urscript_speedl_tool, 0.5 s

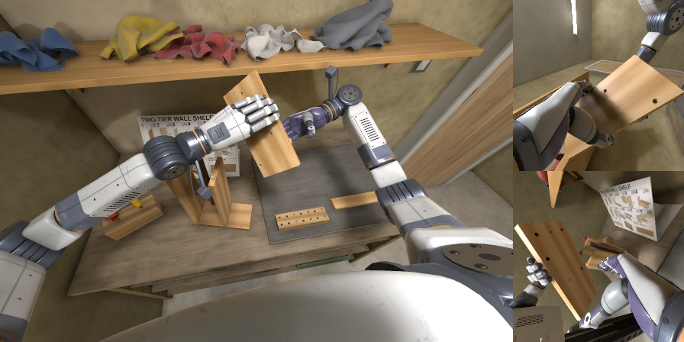R 89 345 391, -50 0 -87, -76 47 44, 96, tips 15 -18 120, 21 100 126, 4 103 125, -13 103 121, -28 97 106. L -4 299 380, 48 39 78, -75 64 15, 96, tips 15 1 125, 21 -117 116, 4 -117 118, -13 -117 115, -28 -111 96. Base. Head -14 52. Camera 740, 0 79 62, 100 0 0

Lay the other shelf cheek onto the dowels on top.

speedl(in_tool([-0.036, 0.040, 0.007, -0.10, -0.60, -0.40]), a=5) # right
rq_move(52) # right
set_thumb([0.000, 0.030, 0.008]) # right
set_index([0.000, -0.019, -0.001]) # right
set_middle([0.000, -0.022, -0.001]) # right
set_ring([0.000, -0.024, 0.000]) # right
set_little([0.000, -0.011, 0.004]) # right
speedl(in_tool([-0.039, 0.072, -0.027, -0.50, 0.31, -0.38]), a=5) # left
rq_move(21) # left
set_thumb([0.000, 0.000, 0.000]) # left
set_index([0.000, 0.000, 0.000]) # left
set_middle([0.000, 0.000, 0.000]) # left
set_ring([0.000, 0.000, 0.000]) # left
set_little([0.000, 0.000, 0.000]) # left
set_base([0.000, 0.000, 0.000])
set_head([0.00, 0.00])
